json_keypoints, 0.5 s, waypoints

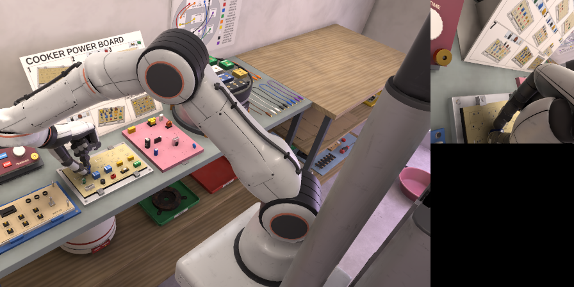R 606 173 30, -26 -29 -92, 68 -73 4, 0, tips 22 52 177, 24 78 178, 9 64 89, -14 61 80, -31 59 72. Base. Camera -111 488 780, 49 -60 -64, -69 -71 15
{"arm": {"points": [637.3, 208.2, 140.1, 599.3, 180.8, 29.2, 612.9, 166.1, 29.9], "thumb": [22.2, 52.2, 176.5], "index": [24.3, 78.2, 177.9], "middle": [9.4, 64.5, 89.3], "ring": [-14.0, 61.2, 79.7], "little": [-30.9, 59.0, 72.4]}, "base": [0.0, 0.0, 0.000]}

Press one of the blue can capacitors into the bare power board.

{"arm": {"points": [637.1, 206.3, 144.0, 598.7, 178.5, 33.4, 612.2, 163.8, 34.2], "thumb": [21.4, 59.3, 174.1], "index": [24.2, 71.4, 175.4], "middle": [9.4, 63.8, 89.6], "ring": [-14.4, 60.9, 79.7], "little": [-30.3, 58.8, 73.0]}, "base": [0.1, 0.0, 0.001]}
